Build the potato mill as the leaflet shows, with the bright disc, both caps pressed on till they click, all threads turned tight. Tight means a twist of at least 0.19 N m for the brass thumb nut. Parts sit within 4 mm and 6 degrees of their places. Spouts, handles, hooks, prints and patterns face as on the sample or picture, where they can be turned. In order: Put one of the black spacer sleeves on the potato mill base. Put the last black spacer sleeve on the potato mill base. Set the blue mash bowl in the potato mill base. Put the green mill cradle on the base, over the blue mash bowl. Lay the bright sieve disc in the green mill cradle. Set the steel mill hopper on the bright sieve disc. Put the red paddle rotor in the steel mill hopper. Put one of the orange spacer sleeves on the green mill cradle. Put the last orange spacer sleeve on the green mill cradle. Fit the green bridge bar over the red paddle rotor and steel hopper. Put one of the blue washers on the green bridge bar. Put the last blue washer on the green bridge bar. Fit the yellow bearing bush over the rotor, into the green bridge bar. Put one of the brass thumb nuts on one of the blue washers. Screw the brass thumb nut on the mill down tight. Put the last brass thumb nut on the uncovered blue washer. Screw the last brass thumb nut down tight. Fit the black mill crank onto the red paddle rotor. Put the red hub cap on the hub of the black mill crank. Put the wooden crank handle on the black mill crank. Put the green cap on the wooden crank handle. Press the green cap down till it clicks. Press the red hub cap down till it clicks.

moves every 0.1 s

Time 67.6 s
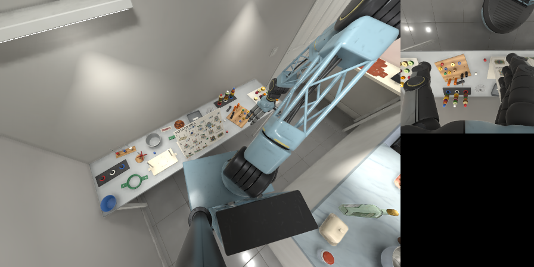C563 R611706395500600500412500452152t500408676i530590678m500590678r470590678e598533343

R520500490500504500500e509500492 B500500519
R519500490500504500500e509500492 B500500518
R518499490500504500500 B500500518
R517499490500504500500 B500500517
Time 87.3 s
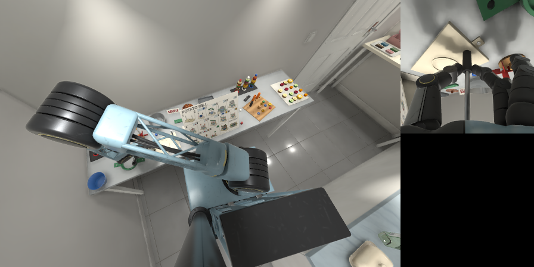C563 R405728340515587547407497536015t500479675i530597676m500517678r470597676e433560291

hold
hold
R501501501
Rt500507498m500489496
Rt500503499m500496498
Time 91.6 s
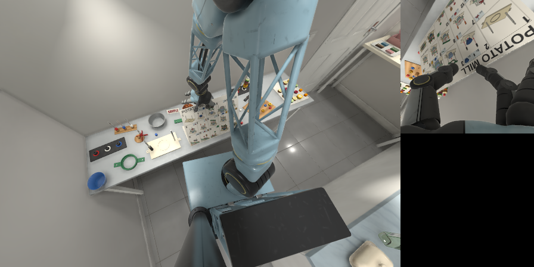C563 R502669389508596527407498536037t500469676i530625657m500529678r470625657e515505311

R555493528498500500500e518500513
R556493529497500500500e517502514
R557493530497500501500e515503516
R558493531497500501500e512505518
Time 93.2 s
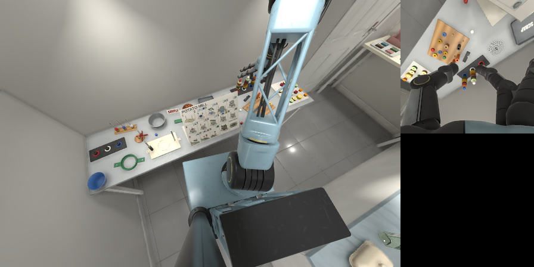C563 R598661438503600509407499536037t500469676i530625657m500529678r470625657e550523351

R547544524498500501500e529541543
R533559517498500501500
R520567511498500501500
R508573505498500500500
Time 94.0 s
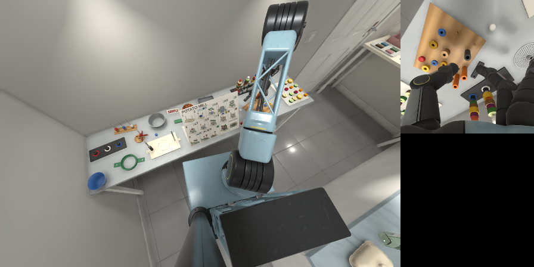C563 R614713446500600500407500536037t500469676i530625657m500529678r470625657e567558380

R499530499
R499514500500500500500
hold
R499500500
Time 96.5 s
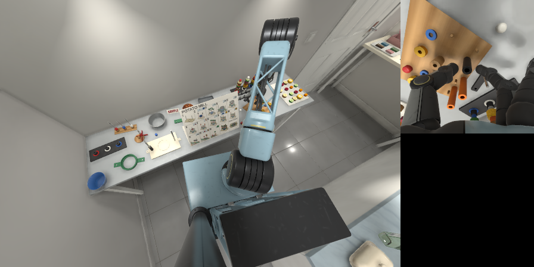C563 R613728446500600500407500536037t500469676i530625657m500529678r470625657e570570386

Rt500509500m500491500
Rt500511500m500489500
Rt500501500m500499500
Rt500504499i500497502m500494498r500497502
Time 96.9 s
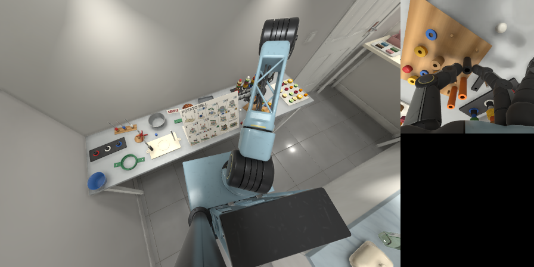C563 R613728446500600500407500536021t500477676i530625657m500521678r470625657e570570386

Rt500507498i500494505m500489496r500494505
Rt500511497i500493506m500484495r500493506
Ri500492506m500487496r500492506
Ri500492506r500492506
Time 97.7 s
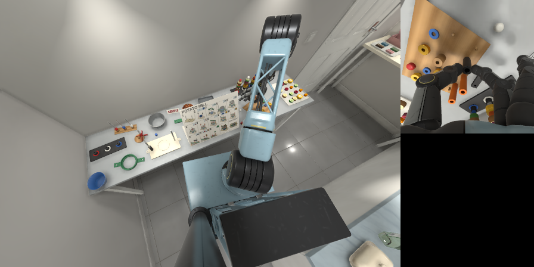C563 R613723446500600500407500536015t500479675i530607670m500518677r470607670e569567385

R499453500i500492505r500492505e489469486
R499444500500502500500i500492505r500492505e486465484
R499441500e486465482
R500440500500502500500e488466480
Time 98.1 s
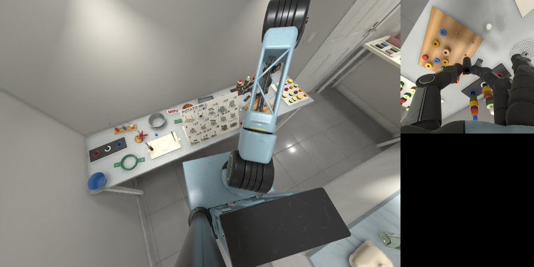C563 R613704446500600501408500538015t500479675i530599675m500518677r470599675e565554378

R499441498499502500500e488468479
R495441496499502500500e486468478
R490442493499502500500e484467476
R482446487e482465473
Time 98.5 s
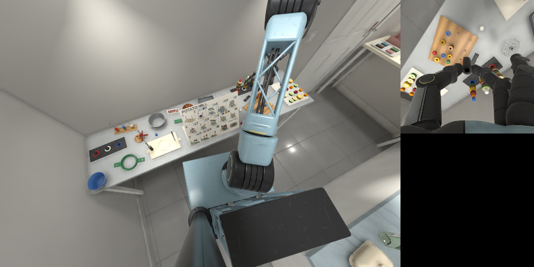C563 R611680444500600501409500541015t500479675i530598676m500518677r470598676e559540369

R475451481499502501500e479465470
R467460475
R460470471499502500500
R455481467499502500500
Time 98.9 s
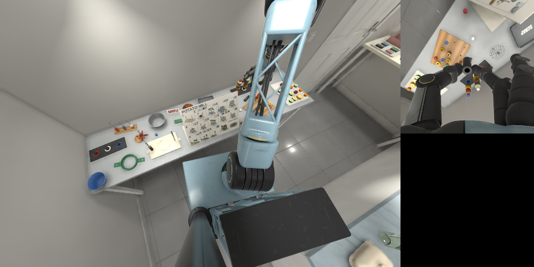C563 R599663435500600501410500543015t500479675i530598676m500518677r470598676e550526355

R453488465499502500500
R453495464499502500500
R452499464499502500500
R452501464499502501500e478483471
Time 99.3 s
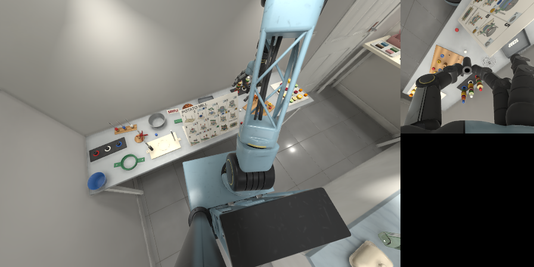C563 R578660419501600500411500546015t500479675i530598676m500518677r470598676e541516342

R452501464500502501500e479484471
R452501464e482484470
R452501464499502500500
R452501465
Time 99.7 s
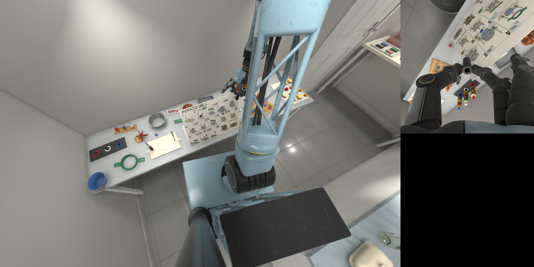C563 R558661405500600500412500548015t500479675i530598676m500518677r470598676e533509330

R451501466499502500500
R450501467
R449501468499502501500
R449501470499502501500
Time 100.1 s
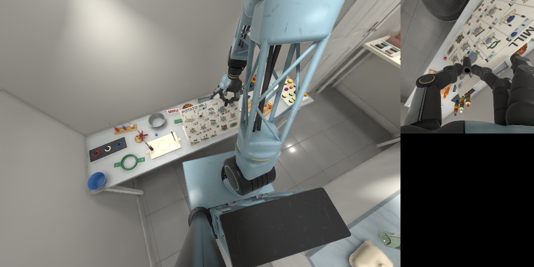C563 R540661394500600500413500550015t500479675i530598676m500518677r470598676e528505319

R448501472
R447501474500502500500
R446501475
R445502476500502501500
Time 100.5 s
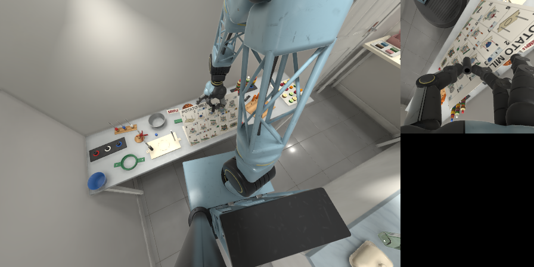C563 R519662383501600500415500552015t500479675i530598676m500518677r470598676e524503310

R445502478499502501500
R444501480
R443501482500501501500e481502491
R443501482500502501500
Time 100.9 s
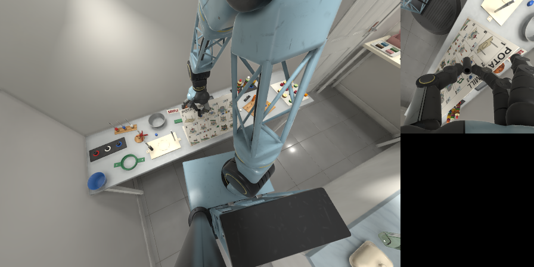C563 R494663374500600500416500554015t500479675i530598676m500518677r470598676e518503306

R443502482
R443502482500502500500
R443503483500502501500
R443505482500502501500
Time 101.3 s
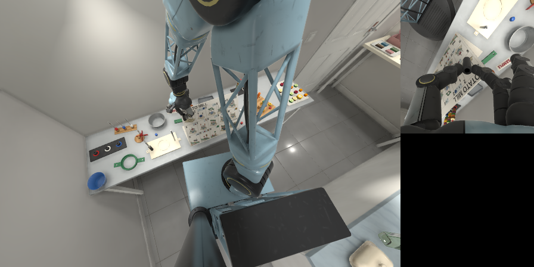C563 R471664366500600500418500557015t500479675i530598676m500518677r470598676e509504304

R445509483
R448515484499501501500
R454520486500502501500
R468523490i500501499r500501499
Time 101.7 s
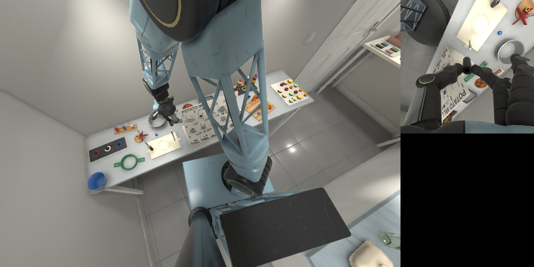C563 R451670360501600500419500559015t500479675i530598676m500518677r470598676e497509305

R483521495500501501500
R495513499
Ri500498500r500498500
hold
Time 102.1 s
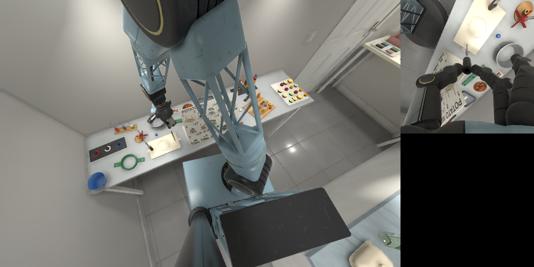C563 R448675359500600500419500559015t500479675i530597675m500518677r470597675e491512308

Ri500497501r500497501
hold
hold
hold
R501500499
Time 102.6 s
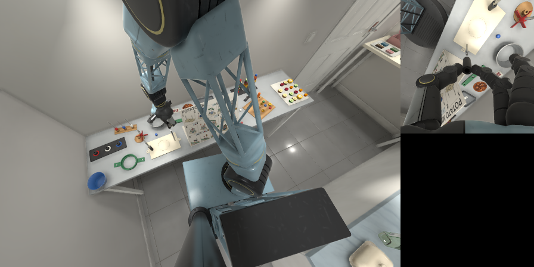C563 R448675360500600500419500559015t500479675i530595676m500518677r470595676e491512308

hold
R501500500
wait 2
R500501500
R501509500500500501500
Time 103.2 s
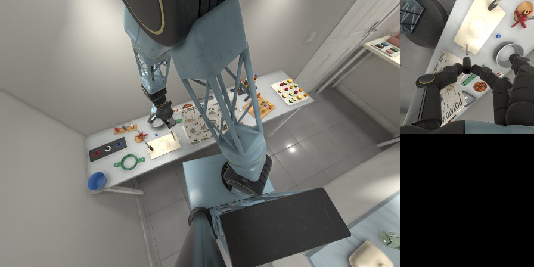C563 R448675359500600500419500559015t500479675i530595676m500518677r470595676e491512308

R501519500501500502500e491507509
R501525500501500502500e487510512
R501524499500500502500e487510513
R501519500e490509513
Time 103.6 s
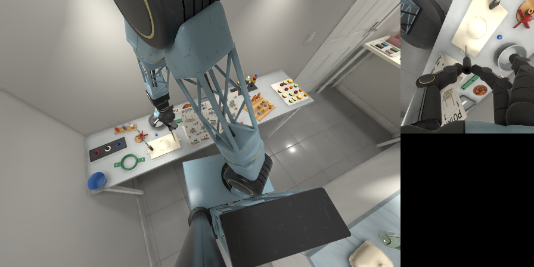C563 R448684359497600500419497559015t500479675i530595676m500518677r470595676e487515312

R501516500e492508511
R500516500e492509510
R500518500e490510511
R500517500e491509511
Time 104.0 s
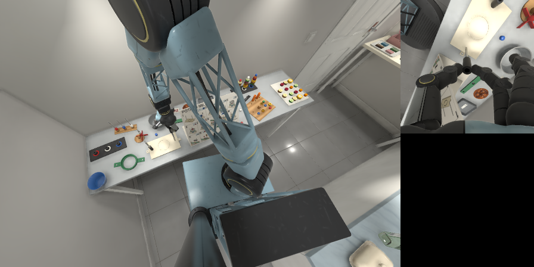C563 R448691360497600500419497559015t500479675i530595676m500518677r470595676e483519317

R500513500e493507509
R500507500e496504504
Re499501501
hold
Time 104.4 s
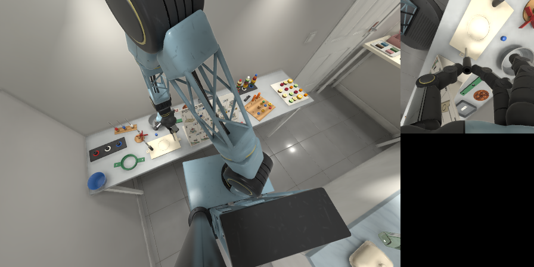C563 R448694359497600500419497559015t500479675i530595676m500518677r470595676e481521319

hold
R500508499504500497500e485505491
R500517498508500494500e468512481
R498522497511500492500e457518473
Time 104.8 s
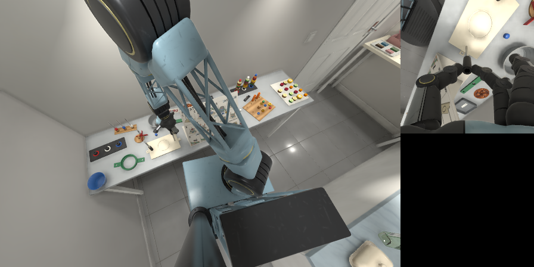C563 R448698359502600507419497559015t500479675i530595676m500518677r470595676e476523316

R498522498511501492500e455521467
R500521499511501492500e453525463
R500522498512500492500e452528458
R499522498512500491500e451532455
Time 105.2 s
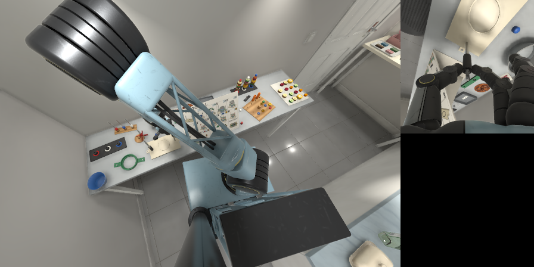C563 R448706359511598519420497559015t500479675i530595676m500518677r470595676e458532304

R499523498512500491500e452537452
R499524499512500491500e453543448
R500527498513500491500e453551443
R500528499513500491500e457555445
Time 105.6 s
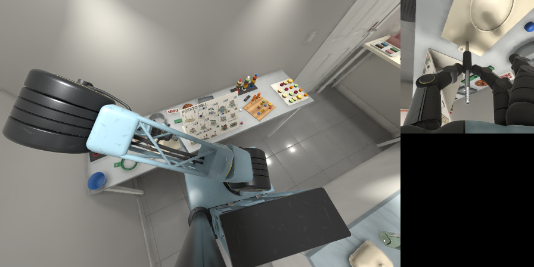C563 R448717359524590536420498559015t500479675i530595676m500518677r470595676e440548286

R500529499
R501528500504500498500
R501522501
R501515500
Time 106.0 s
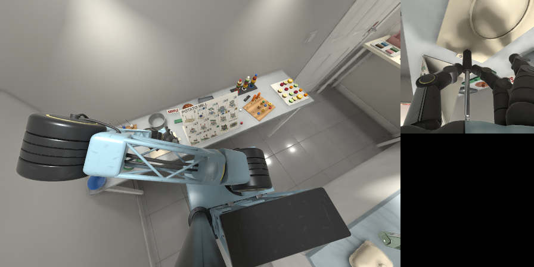C563 R447727358527587541420497560015t500479675i530595676m500518677r470595676e430563277

hold
hold
hold
Ri500499500m500489496
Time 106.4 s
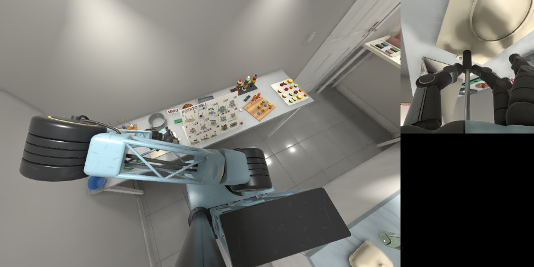C563 R448728359527587541420497559015t500479675i530595676m500518677r470595676e430565277

Rt500503500m500492498r500499501
Rt500483507i500498501m500512505r500498501
Rt500454508i500498502m500544508r500497502
Rt500437502i500497502m500563503r500496502
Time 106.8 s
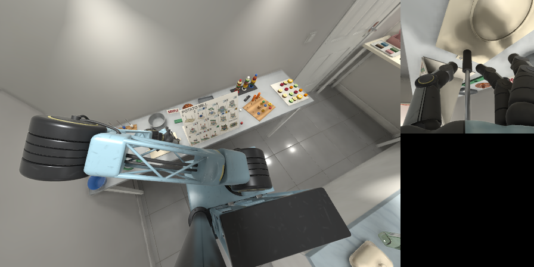C563 R448728359527587541420497559040t500466681i530594677m500530682r470594677e430565277

Rt500447497m500549499r500497501
R500500500t500464492
Rt500481494m500519494
Rt500489496i500499500m500514496
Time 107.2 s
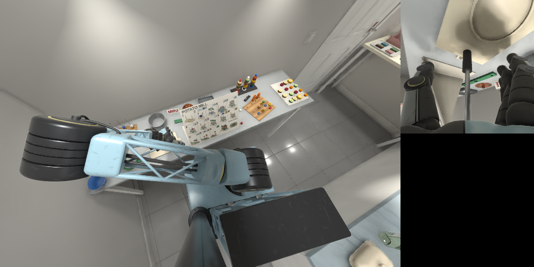C563 R448728359527587541420497559148t500412678i530591678m500583680r470590678e429565277

Rm500509497
R499494498t500501499i500496500m500498499r500496500
R498485496t500506499i500493500m500492499r500493500
R494478487499497500500t500510499i500490500m500490499r500490500
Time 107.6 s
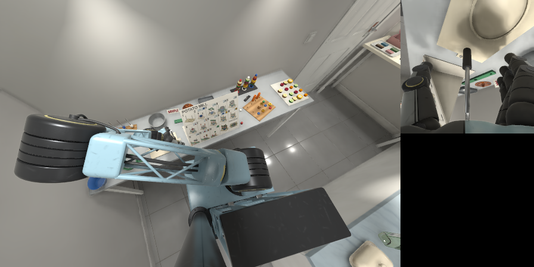C563 R447724357527587541419497559146t500413677i530585678m500582678r470585678e431562276

R488475474498493501500t500508499i500496500m500496500r500496500
R482479461497486501500t500502500i500496500m500497500r500496500
R478486453497480502500t500501500i500497500m500499500r500497500
R476495451496476502500t500501500
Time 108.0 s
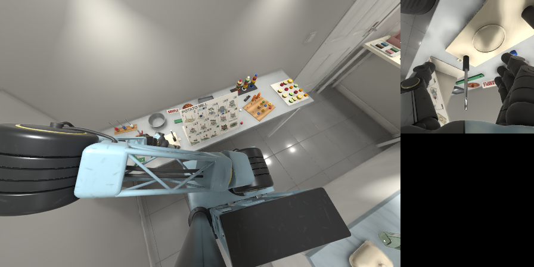C563 R439717342516589542409497540137t500417676i530579679m500578678r470579678e437552265

R475500450495476501500t500502500i500499500m500499500r500499500
R472503452494475501500t500500499
R469504454494475501500t500499500
R465503458493475500500t500504501i500498500m500497500r500498500
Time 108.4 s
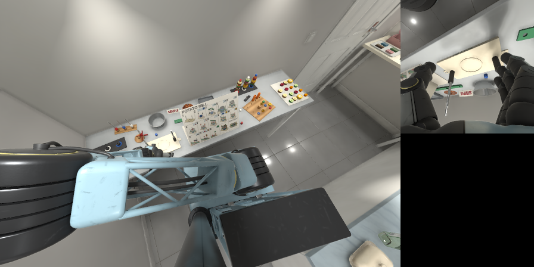C563 R427718322501592538400498507136t500418676i530578679m500578678r470578678e442548254

R461503461493476500500t500501500i500500499m500501500r500500499
R457503466493476499500m500501500
R454503469494476499500r500501500
R451503473494475499500
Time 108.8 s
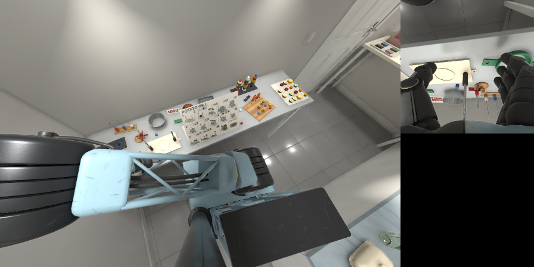C563 R409719308491595529404499473135t500420676i530578678m500578678r470578678e443545257

R449503477494475499500
R448502481494475498500
R448502484494476497500e493504553
R447502485494477497500e492509556
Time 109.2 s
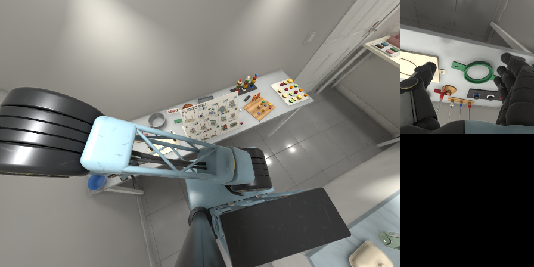C563 R391720301487597520416500445135t500420676i530578678m500578678r470578678e441546273

R446502486495476497500
R445502486495475497500
R445502487495475496500
R444502487495476496500
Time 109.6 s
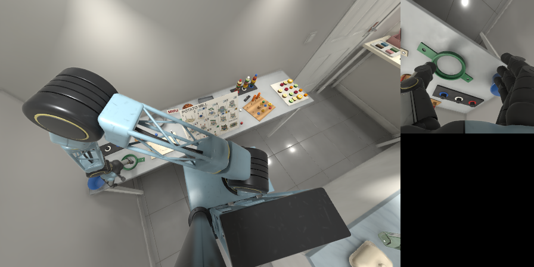C563 R369721295488599510440501420135t500420676i530578678m500578678r470578678e437554294

R444502486496476495500
R444502485497475495500
R445502485497475495500
R446503485498476496500
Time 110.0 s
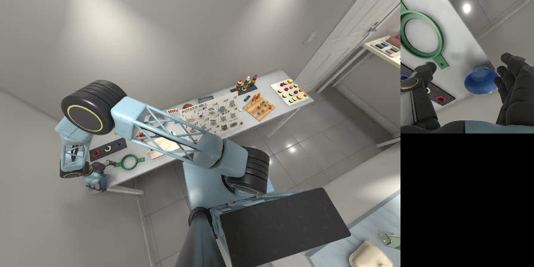C563 R344722288495600502475501403135t500420676i530578678m500578678r470578678e431572308

R447503485498477496500
R454502486499480497500
R465501490500484498500
R479501494500490499500
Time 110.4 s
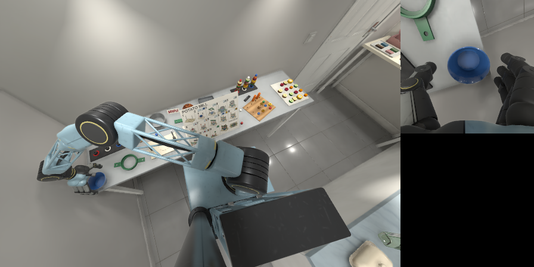C563 R328723283500600500501500400135t500420676i530578678m500578678r470578678e424591307

R491500497
hold
hold
hold
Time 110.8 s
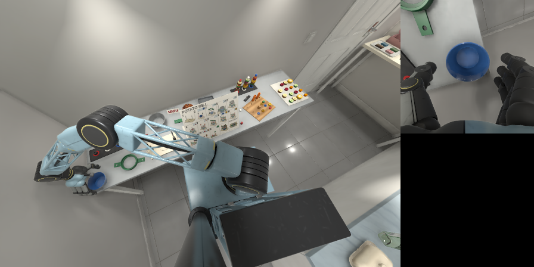C563 R326723283500600500502500400135t500420676i530578678m500578678r470578678e422594306

hold
R500500501
R499505500
R497515500
R497523499
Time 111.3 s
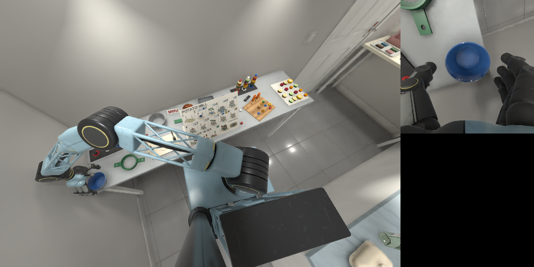C563 R325725283500600500502500400135t500420676i530578678m500578678r470578678e422596305

R497525500
R499518500
R500509501
hold
